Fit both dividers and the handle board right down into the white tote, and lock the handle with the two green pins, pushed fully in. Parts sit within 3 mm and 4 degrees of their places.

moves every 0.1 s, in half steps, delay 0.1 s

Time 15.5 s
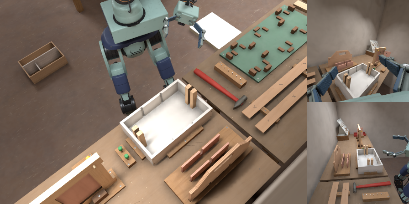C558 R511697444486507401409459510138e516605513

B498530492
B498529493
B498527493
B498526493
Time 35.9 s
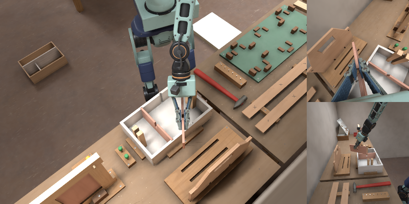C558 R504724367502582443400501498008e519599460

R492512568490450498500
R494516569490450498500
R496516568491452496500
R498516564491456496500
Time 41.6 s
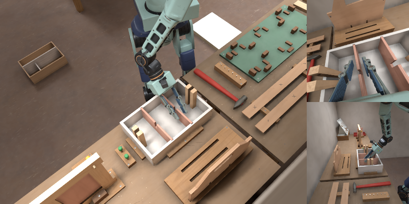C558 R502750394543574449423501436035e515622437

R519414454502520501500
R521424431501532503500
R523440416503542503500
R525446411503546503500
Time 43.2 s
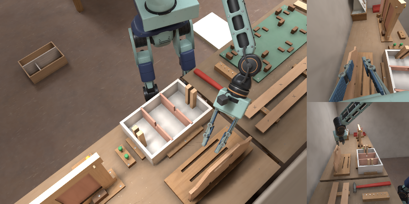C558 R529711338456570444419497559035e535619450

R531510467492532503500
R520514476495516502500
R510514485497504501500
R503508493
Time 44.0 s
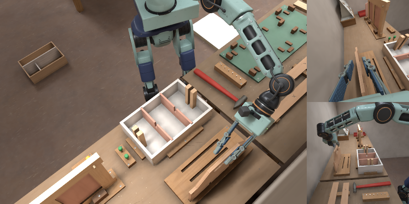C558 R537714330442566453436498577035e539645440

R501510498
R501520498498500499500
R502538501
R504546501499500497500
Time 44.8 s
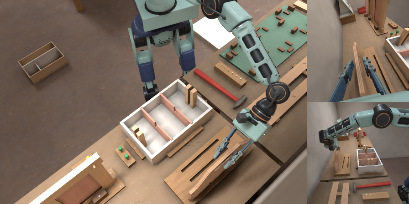C558 R537725330443567452436500577035e540651439

hold
R500500500500500500465
hold
hold
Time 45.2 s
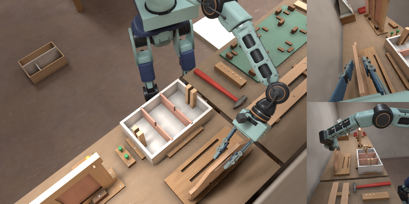C558 R537725330443566452436501577034e540651439

hold
hold
hold
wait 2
R500488500
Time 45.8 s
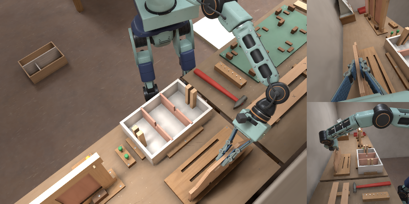C558 R537725330443566452436501577012e540651439

R500474500
R499448502
R495426507
R480416524
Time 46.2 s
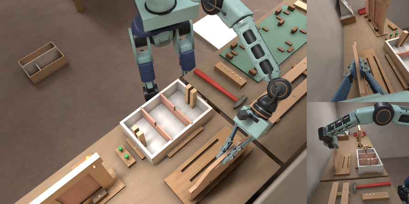C558 R537718330443566452436501577012e540647440

R463420543
R449428562
R445434573502502501500
R442440574
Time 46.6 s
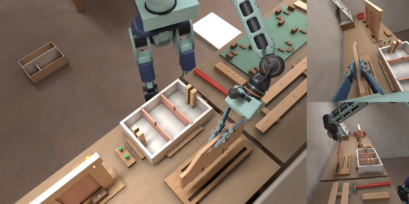C558 R528702341444567451435501576012e538625449

R441442571
R440444573501502503500
R439446577
R438454579501502503500
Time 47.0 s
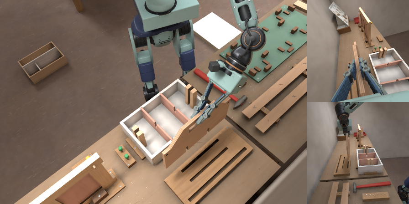C558 R516690356443566451435501576012e532604462

R436462580
R436472584502502505500
R440482586501502507500
R440490584500504506500
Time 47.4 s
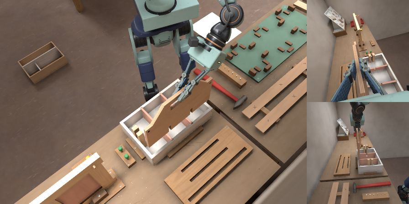C558 R503683372443566451435500576012e522590477

R443494576
R458506556500502504500
R475518535
R489524517
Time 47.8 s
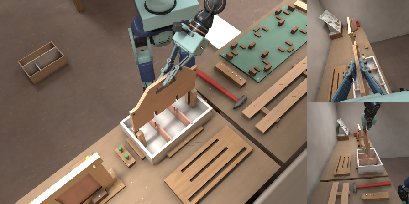C558 R491683389440563451436498577012e513583487

R495522507
R500514500
hold
R502498501
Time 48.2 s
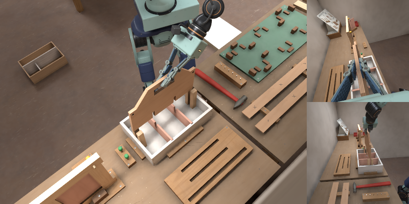C558 R490688390440563452436498577012e515584486

hold
hold
hold
R499500502
R496504505500502496500
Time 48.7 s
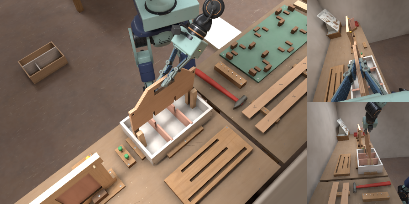C558 R490687390440563452436498577012e515584486

R495506507500502494500
R495506507500500494500
R499508504
R499508502
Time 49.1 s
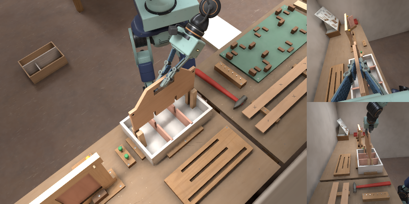C558 R489689391442566452437500577012e513583487

R500510500
R500510500
R500510500
R502510501
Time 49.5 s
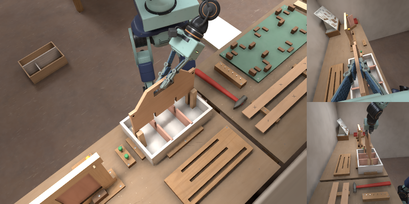C558 R489691391442566452437500577012e515584486

R501510503
R499508502
R500508500
R500510500
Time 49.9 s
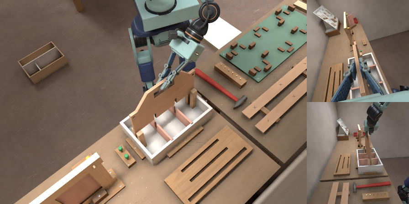C558 R489694391442566452437500577012e516585485

R502510501e517506496
R501510503e517508496
R501510503
R500510500
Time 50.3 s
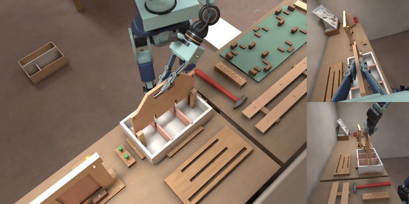C558 R489696391442566452437500577012e519586484

R500510500
R500510500
R501510503
R502508501
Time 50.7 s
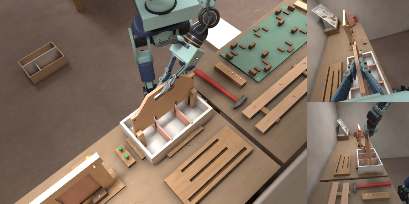C558 R489699391442566452437500577012e521587483

R502510501
R500510500
R499510502
R499508502
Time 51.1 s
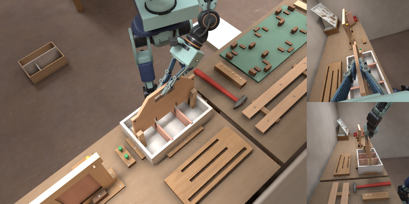C558 R489701391442566452437500577012e522589481

R500508500
R500510500
R502510501
R505506504
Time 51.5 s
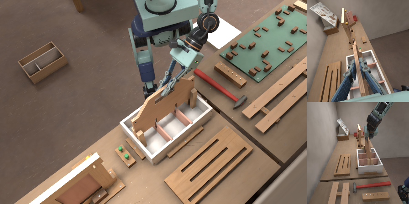C558 R489704391442566452437500577012e524590480

R509504506
R509504506
R505506504
R501510503
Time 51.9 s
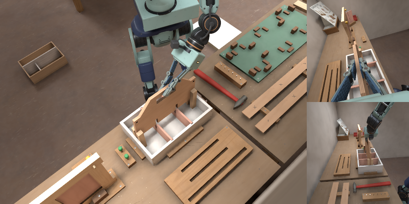C558 R490705392442566452437500577012e525590480

R499510502
R499510502
R499506502
R500502500
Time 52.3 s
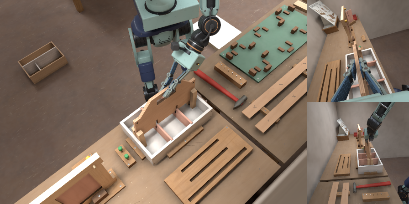C558 R490708392442566452437500577012e527592479

R500500500
hold
hold
R497504497503500499500
R492510493504500495500
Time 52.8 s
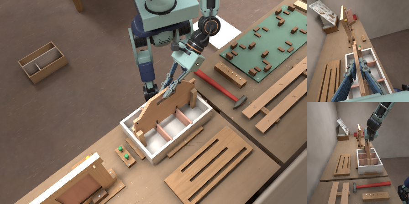C558 R490708392442566452437500577012e527592479

R489520491506500491500
R489528491507500494500
R495542496503500497500
R500552500
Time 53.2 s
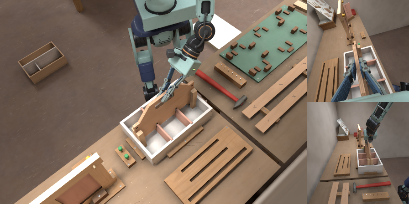C558 R488713390445571455437499577012e526593474

R501544503500500500500
R501530503
R499520502
R499514502
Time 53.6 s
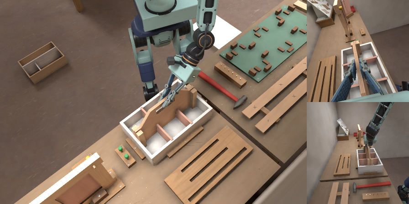C558 R488723390445571456437500577012e532600470

R502506501
hold
hold
R500498500500500500500
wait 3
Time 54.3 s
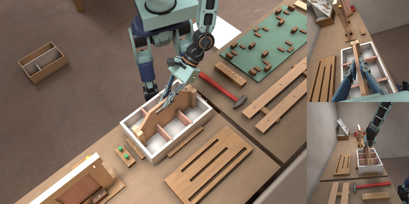C558 R488724390445571456437499577012e534601469

R500500500500500500523
hold
hold
hold
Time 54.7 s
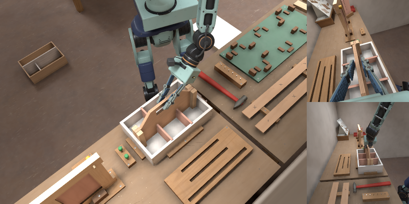C558 R488724390445571456437500577032e534601469

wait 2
R500498500
R501488503
R501472503
R502448501
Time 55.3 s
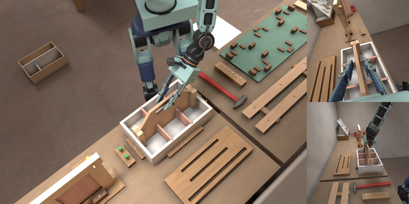C558 R488723390445571456437499577035e533600470

R485438494503498497500
R450450480507496492500
R415470466511494489500
R396492458512494486500
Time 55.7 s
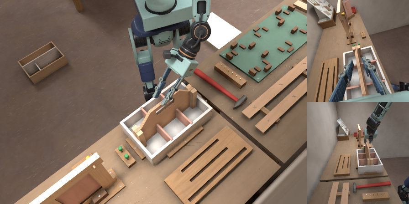C558 R484712388448574457435499576035e521591473

R393504455512492486500
R391508454512488486500e409504459
R395514456510482487500e408508461
R411524460502468490500e408510467
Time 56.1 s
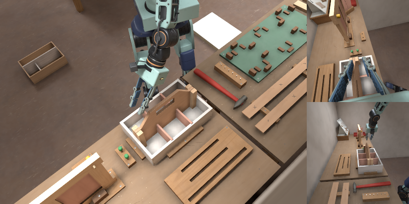C558 R461712379459583462431499572035e502590465

R424534463498456495500e403514474
R449540471492448499500
R470542477487444501500
R483546484484442502500
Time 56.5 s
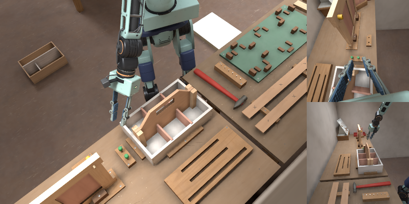C558 R445718370475584452413502549035e482593458

R485546483484442502500e433536473
R485548483486442503500e430544472
R486548486487442501500e426552470
R486550486487444501500e427562468
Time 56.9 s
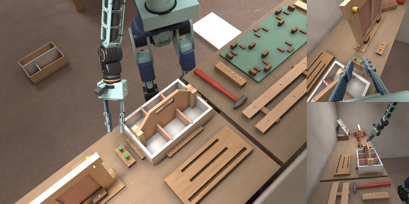C558 R440728366497578437400503509035e467601453

R488558487488448502500
R493566486491464501500
R499566487494480500500
R502550490
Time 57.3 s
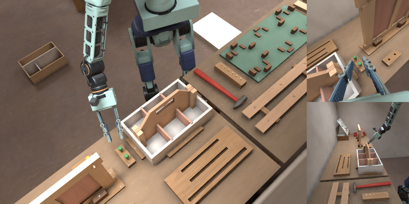C558 R437740363519572434404502474035e453615446

R500532494
hold
hold
R502500501
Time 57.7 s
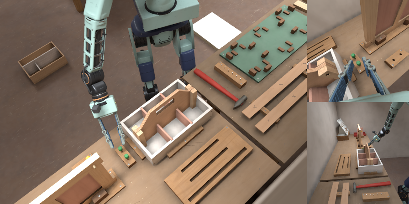C558 R437747361522571433405502470035e450622442

hold
hold
R500502500
R501508496501498503500
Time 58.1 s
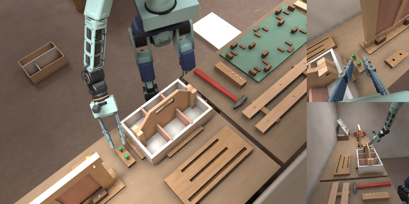C558 R437747361522571433405501470035e450622442

R504516491
R505524487
R505530487501500503500
R504528489
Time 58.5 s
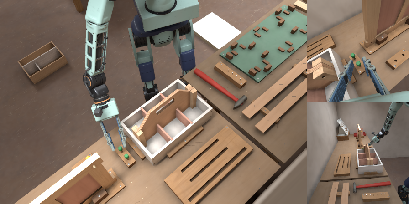C558 R438751359522572434405500469035e451624440

R502520490
R501510498
R500504500
hold
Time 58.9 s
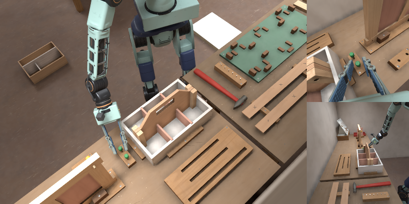C558 R439755358521572434405500469035e451628438

hold
R500498500500500500465
hold
R500500500
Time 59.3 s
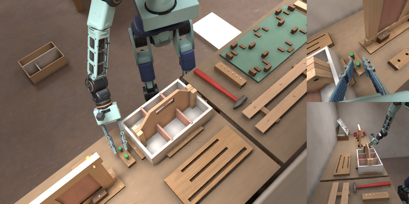C558 R439755358521572434405500469027e451628438

hold
hold
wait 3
R500490500
R500474500
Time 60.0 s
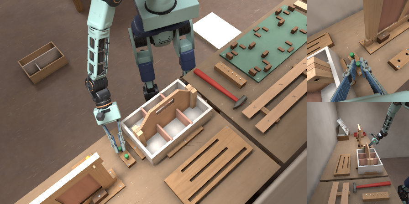C558 R439755358521572434405500469016e451628438

R499450502501504496500
R496438505503510488500
R491446516510528470500
R484462528520546450500
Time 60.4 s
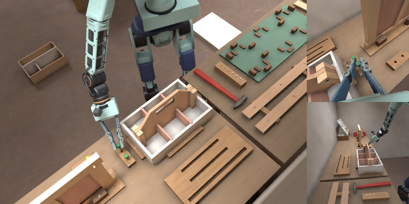C558 R438746358521572434404504473016e452621442

R481468536524560434500
R478470539527566427500
R483476543530570426500
R490480541534568427500
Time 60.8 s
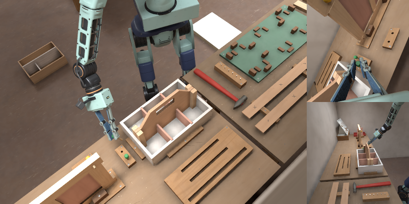C558 R434738365526573437413547518016e450615447

R502490542537568429500
R509498542541568430500
R516502541543568431500
R516504541543568431500
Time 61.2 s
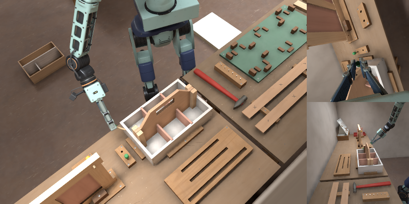C558 R434735374533573440461568562016e449613450

R514504540542566433500
R515504538541562435500
R518510529538558444500
R522516515534552453500
